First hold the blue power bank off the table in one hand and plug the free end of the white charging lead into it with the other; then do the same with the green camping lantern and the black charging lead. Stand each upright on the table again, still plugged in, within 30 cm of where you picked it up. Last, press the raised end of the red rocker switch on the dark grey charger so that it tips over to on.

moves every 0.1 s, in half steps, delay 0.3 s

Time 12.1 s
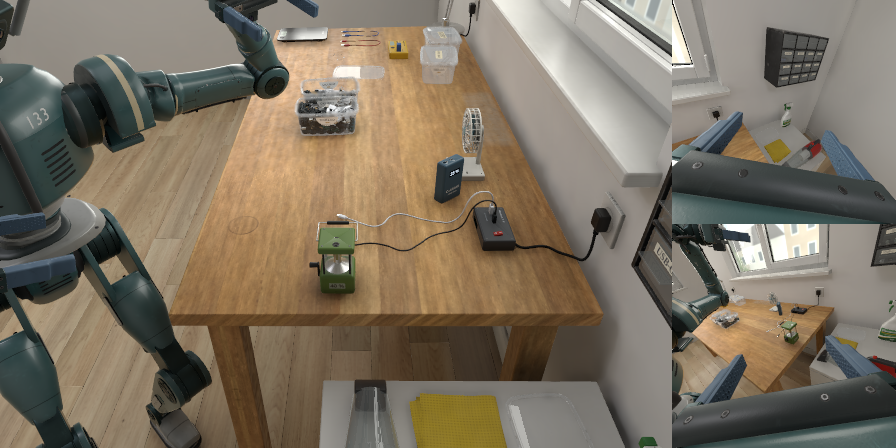C537 R409603384574527562565498424110e314639344 L482562463571529436431507428110e460610536

hold
R500504500 L500504500
R500514500e500514500 L500514500e500514500
R500528500e500528500 L500528500e500526502
R500540500e500540500 L500540500e500540500
R500550500e496546502 L500550500e505554492
R500554500e496550504 L500554500e505558490
R500548500e498546502 L500548500e502550496
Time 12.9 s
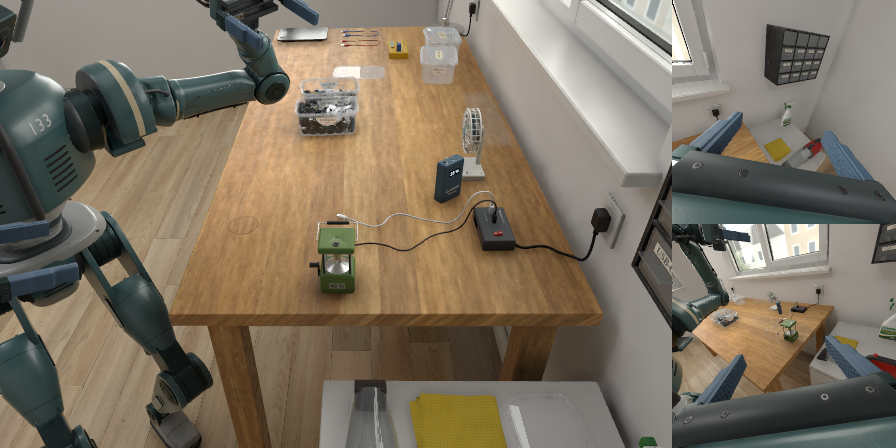C537 R409607384574527562565498424110e314642344 L482566463571529436431507428110e460613535

R500542500e500542500 L500542500e500542500
R500538500e502540498 L500538500e498536504
R500542500e500542500 L500542500e500540502
R500542500e500542500 L500542500e500542500
R500542500e500542500 L500542500e500542500
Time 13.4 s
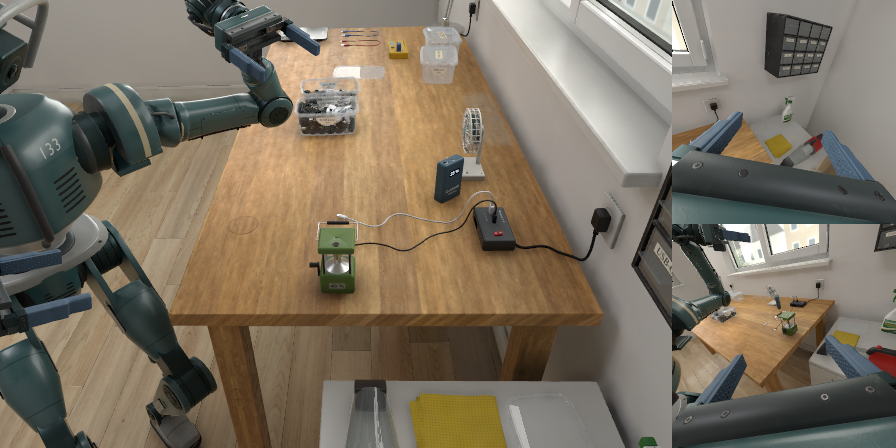C537 R409620384574527562565498424110e313654344 L482579463571529435431507428110e461626534

R500540500e500542498 L500540500e500540502
R500544500e500544500 L500544500e500544502
R500542500e500542500 L500542500e500542502
R500538500e502540498 L500538500e498536504
R500526500e506534496 L500526500e495522512
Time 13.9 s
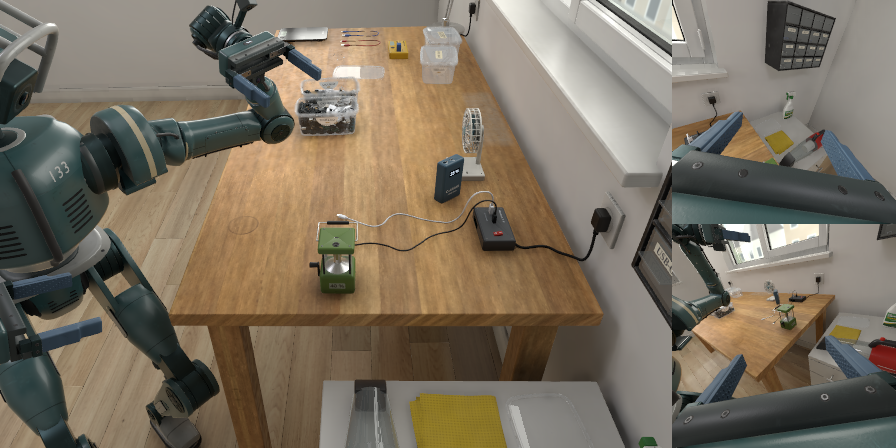C537 R409631384574527562565498424110e314665344 L482590463571529436431507428110e461637534

R500514500 L500514500e495510510
hold
hold
hold
hold
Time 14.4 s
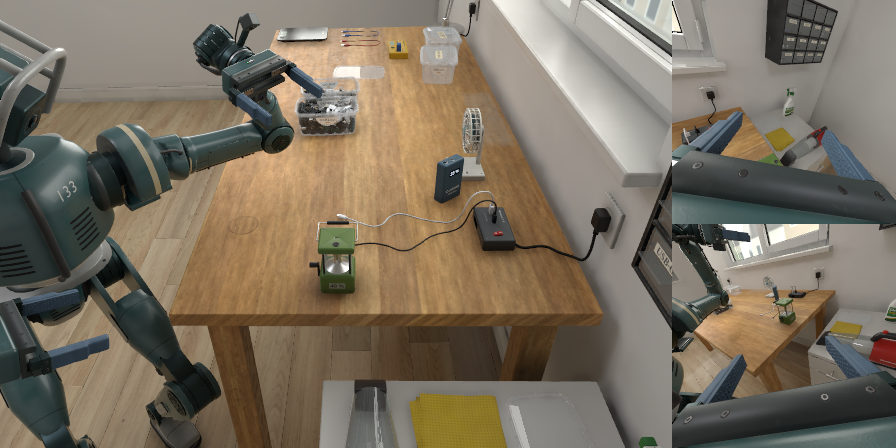C537 R409638384574527562565498424110e314674344 L482597463571529436431506428110e460644536

hold
L504504498500500502500
L513512493501500508500
L525524486505498516500
L540538481508496527500
L554556478509494535500
L568576477509490545500
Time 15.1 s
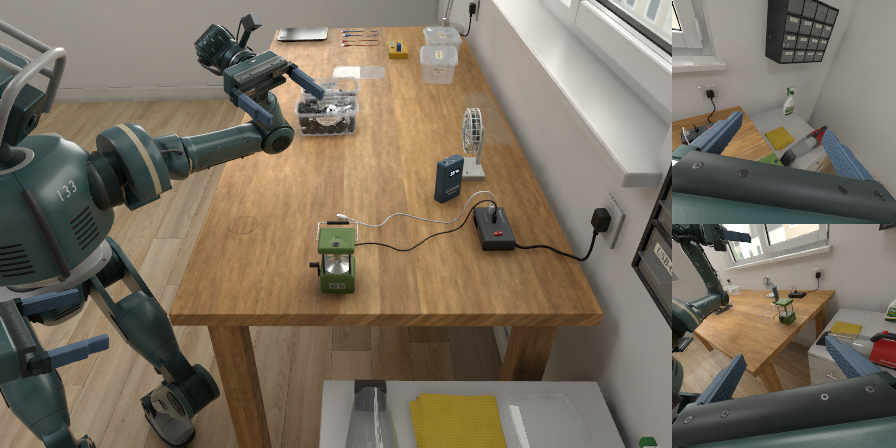C537 R409638384574527562565498424110e314674344 L483598463570531436431505428110e460645536

L580594482510484551500
L589612493512474555500e478442520
L598628509512464555500
L604638530512456555500
L608640556512446549500e493428489
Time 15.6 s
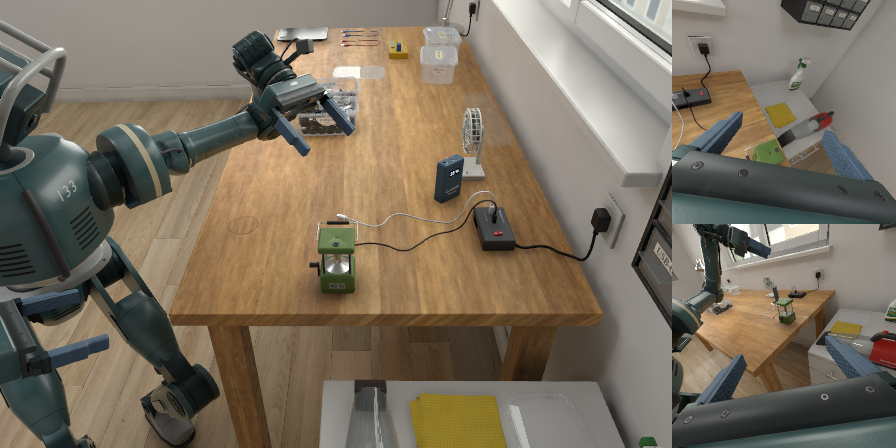C537 R409638384574527562565498424110e314674344 L498615458559558444438488422110e456636540

L606636584515438541500e496420478
L604624608518434529500e498424468
L599602628519434517500e503432458
L592574639522434506500e508440450
L586540641522438496500e510444443
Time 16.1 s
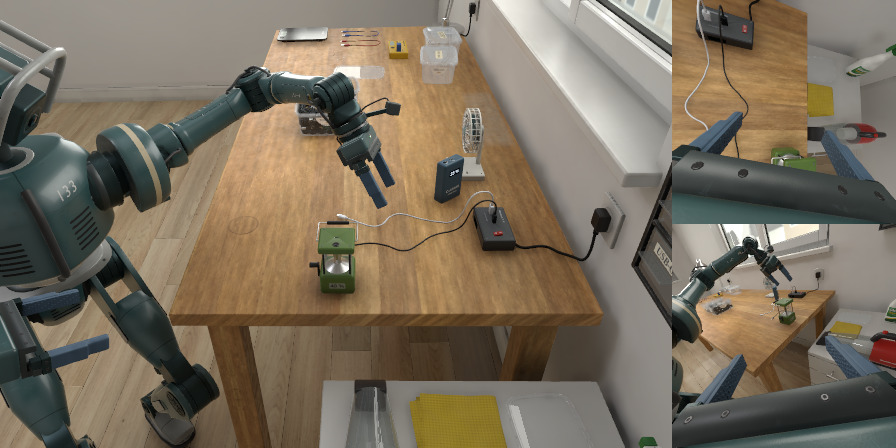C537 R409638384574527562565498424110e314674344 L525650469543587474485478403110e454618540

L578512634523446486500e511450439
L569488618522456480500e510462441
L561472597520464479500e510474445
L550462576518474479500e512478449
L538462555515482481500e509484459
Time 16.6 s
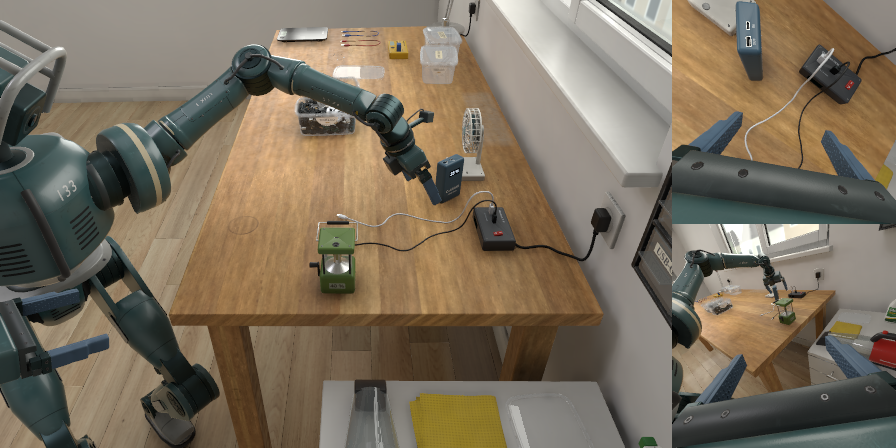C537 R409638384574527562565498424110e314674344 L547667505542589514540496409110e456603526

L526470534511488485500e506490470
L515482517507492492500e503496482
hold
L502500500
hold
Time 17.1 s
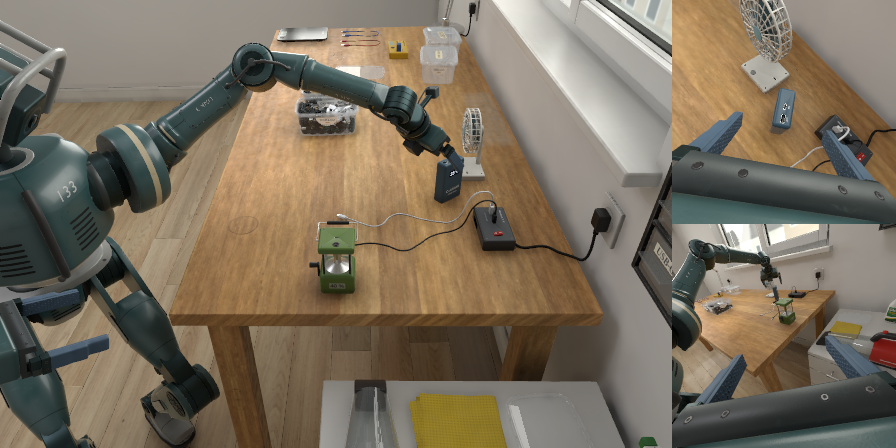C537 R409638384574527562565498424110e314674344 L559658523551578537559500419110e459598515

hold
L504504502
L508510507500502500460
L513518511500502500460
L519524513500502498460
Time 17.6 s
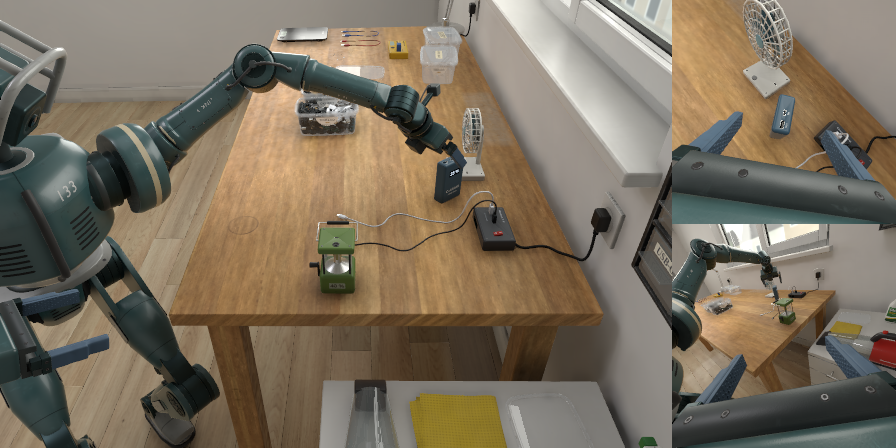C537 R409638384574527562565498424110e314674344 L560657524551577539560500420110e459598514

L523532516500502500460
L525534518500502500463
L521530516
L517522511
L510514507
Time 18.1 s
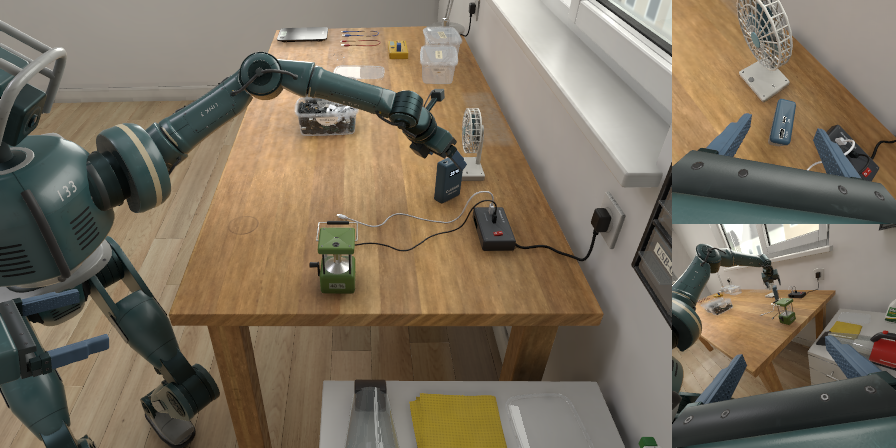C537 R409638384574527562565498424110e314674344 L563662527552577538559500419082e462603514

L506508504
hold
L502502500
hold
L500500500500500500460
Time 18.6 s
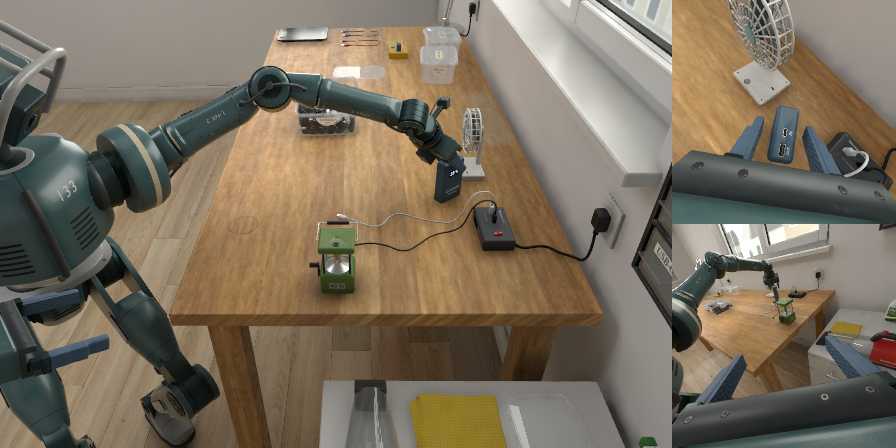C537 R409638384574527562565498424110e314674344 L567668530552577538559500419054e465609513

L500500500500500500460
L500500500500500500460
L500500500500500500460
hold
hold
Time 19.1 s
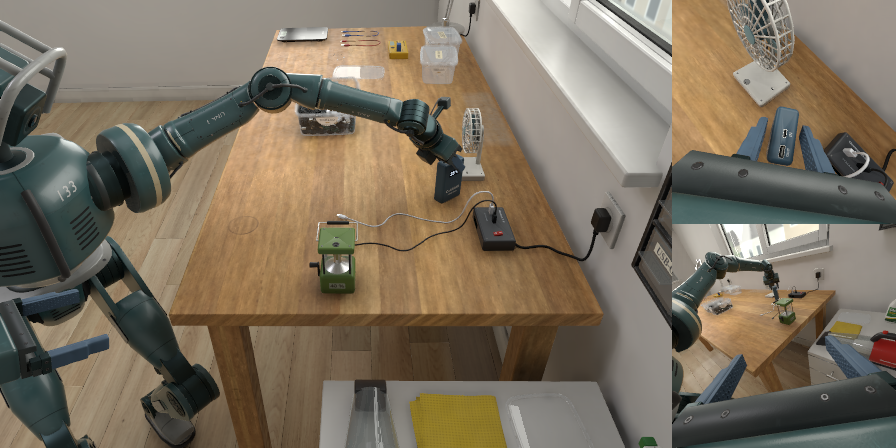C537 R409638384574527562565498424110e314674344 L567668530552577538559500419040e465610513

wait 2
L500492498
L498482498
L492470495500502500500
L483462493500506500500
L465458483500514500500
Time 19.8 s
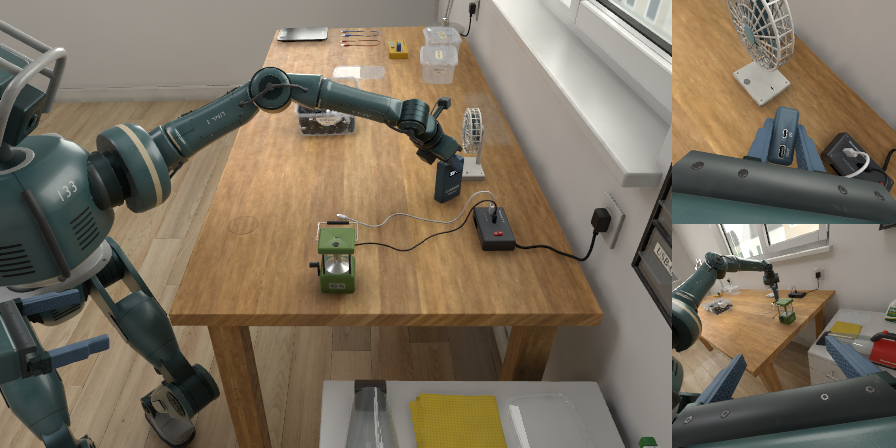C537 R409638384574527562565498424110e314674344 L567668530552577538559500419030e465610513

L446462472498520502500
L425470462498528502500
L411480455498532504500
L399484452496536504500
L395486450496538504500
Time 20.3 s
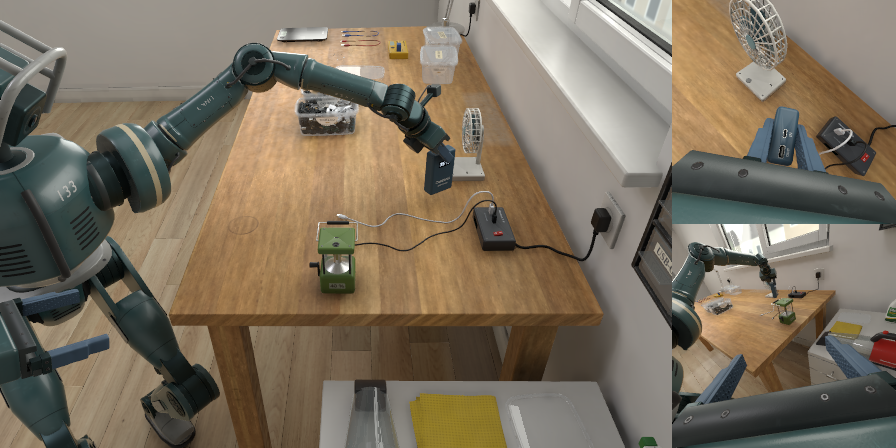C537 R409638384574527562565498424110e314674344 L559659525555577531549500413030e458600519

L395488450498538504500
L396488448498538506500e423488558
L396486448498538506500e428514573
L396486448496538504500e434538581
L396486448496538504500e438548576
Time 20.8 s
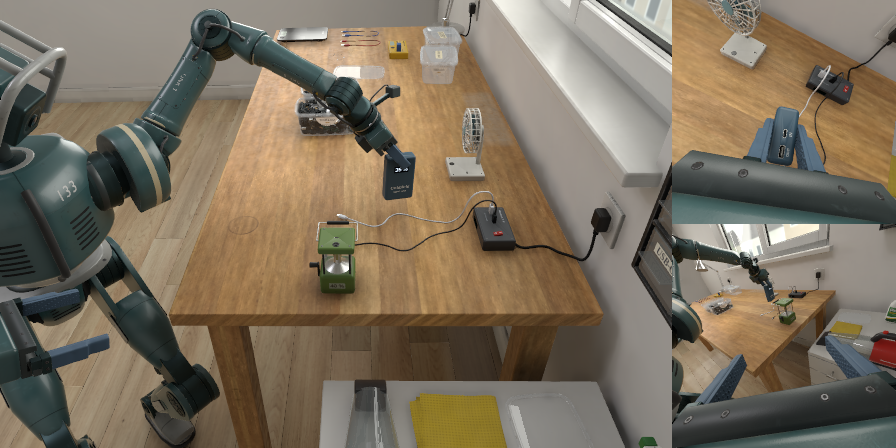C537 R409638384574527562565498424110e315674344 L533655512560580510518498402030e436587533

L396486448498538504500e445554566
L398486448498538504500e450548552
L400486448496538504500e458554547
L406486449498540504500e467550538
L414486447498540504500
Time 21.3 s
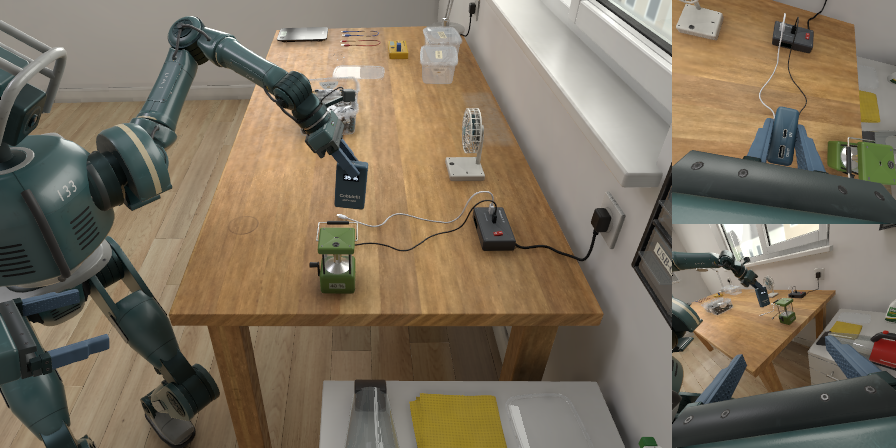C537 R409638384574527562565498424110e314674344 L506652498556582487485495401030e419595551

L424486448498538504500
L434486449496538506500
L440484447496540506500
L444484448496540504500
L444486450498538504500
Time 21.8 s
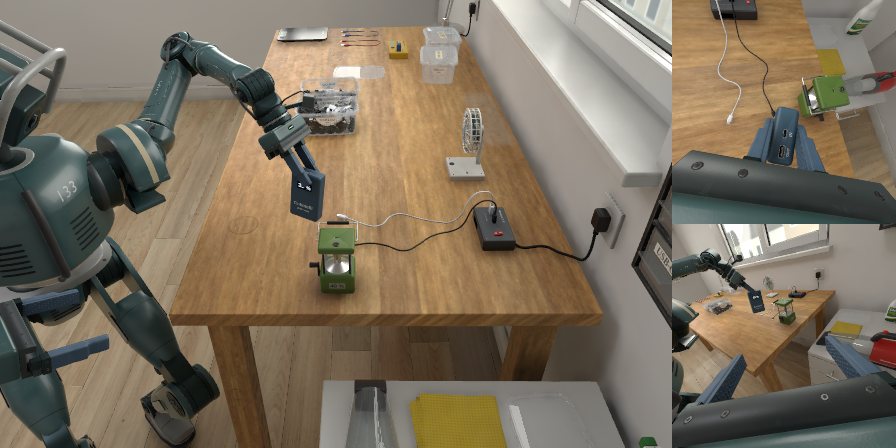C537 R409638384574527562565498424110e314674344 L483649485546583467453492412030e410606560

L443486452498538504500
L443486452496538504500
L443486452496538504500
L443486452496538504500
L443486452496538504500
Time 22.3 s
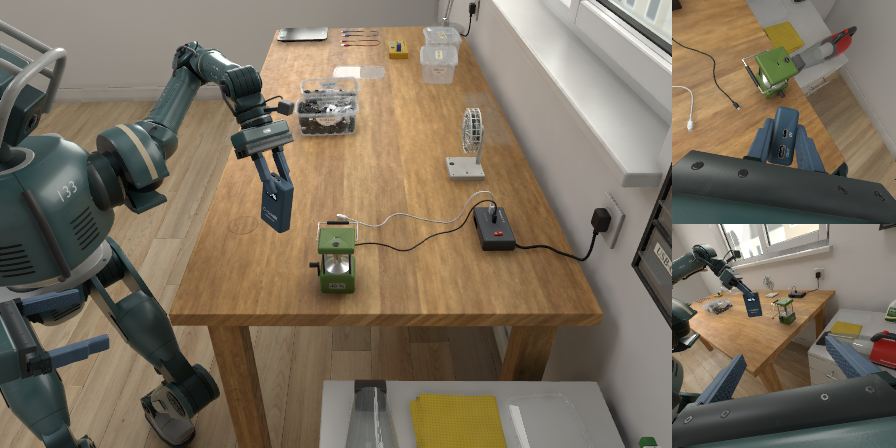C537 R409638384574527562565498424110e314674344 L469645471528583452426487434030e415612562

L443484454496538504500
L443486456498536504500
L449488460498534504500
L458488467496528504500
L470490476496520504500
